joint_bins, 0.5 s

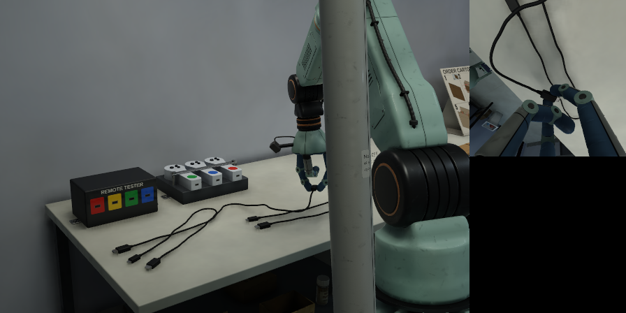R joints 24 28 99 -3 51 38, 419 -218 79, -13 -5 -99, 50 -87 -2, 21, tips 0 28 103, 13 6 147, -12 7 147. Torso joints 258. Base. Camera -467 661 525, 78 -56 -29, -58 -82 1

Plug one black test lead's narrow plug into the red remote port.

124 137 110 140 126 37 12 128 128 128 128 128 128 128 128 128 128 128 128 128
